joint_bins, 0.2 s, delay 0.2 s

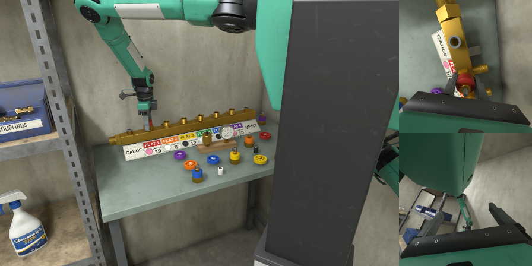R joints -39 1 -19 121 117 -88 49, 158 25 331, -13 79 60, 90 -16 41, 110. L joints 67 99 -118 90 96 -39 -75, 254 720 105, 0 -1 -100, 89 46 0, 38. Torso joints 882. Base. Camera -581 -15 609, 77 45 -45, 49 -87 -2

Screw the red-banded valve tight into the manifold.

128 128 128 128 128 128 128 255 125 128 130 128 129 129 46 64 128 128 128 128
